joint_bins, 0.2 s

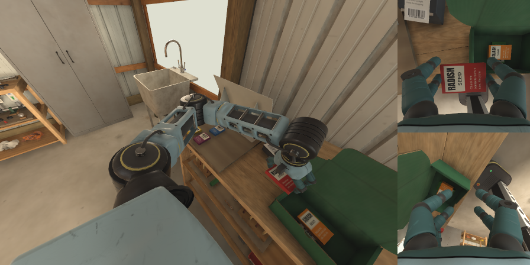R joints 98 56 -89 104 -73 86 16, 464 -181 1061, -2 26 -97, -84 -53 -13, 40, tips 18 -28 131, 19 28 131, -19 28 131, -19 -28 131. L joints 80 47 -75 124 -113 93 -20, 465 130 1033, 39 -2 -92, -5 -100 1, 81, tips 19 49 131, 19 -48 131, -19 -49 131, -19 49 131. Torso joints 723. Base. Head 60 42. Camera 96 72 1430, 37 64 -67, 87 -50 0

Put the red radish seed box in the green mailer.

132 128 129 127 131 132 128 91 128 128 128 128 128 128 128 128 128 128 128 128 132 127 130 127 133 131 127 184 128 128 128 128 128 128 128 128 128 128 128 128 115 128 128 128 128 128
